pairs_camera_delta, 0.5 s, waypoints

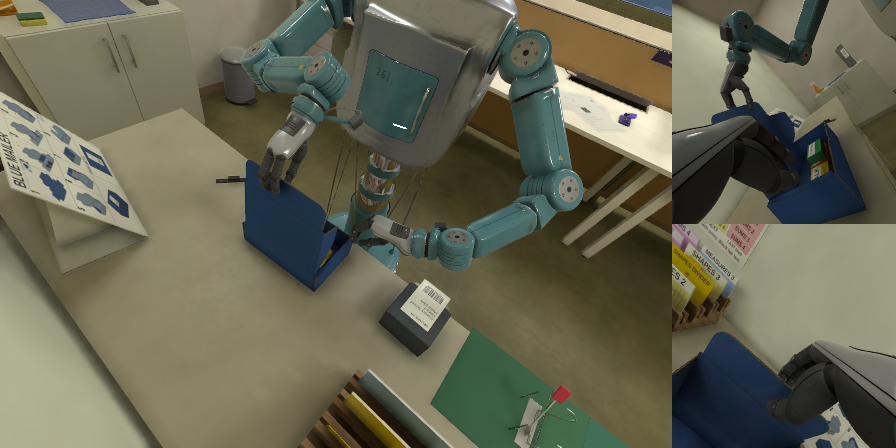R -112 -82 628, -27 74 62, -53 42 -73, 24, tips 15 28 124, 21 66 125, 4 67 125. L 58 36 753, -62 30 73, 71 62 34, 6, tips 15 -34 125, 21 -56 126, 5 -55 125. Base. Camera 728, 15 -62 -77

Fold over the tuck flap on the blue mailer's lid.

R: position x=+0 y=+0 z=+0 grip=+1 thumb thumb_x=+0 thumb_y=-1 thumb_z=+0 index index_x=+0 index_y=+0 index_z=+0 middle middle_x=+0 middle_y=+0 middle_z=+0 | L: position x=-35 y=+31 z=+21 rotation rx=-2.3 ry=+1.8 rz=+8.1 grip=-6 thumb thumb_x=+1 thumb_y=-16 thumb_z=-4 index index_x=+0 index_y=+12 index_z=-3 middle middle_x=+0 middle_y=+8 middle_z=-2 | base forward=+0 left=+0 turn_left=+0.0
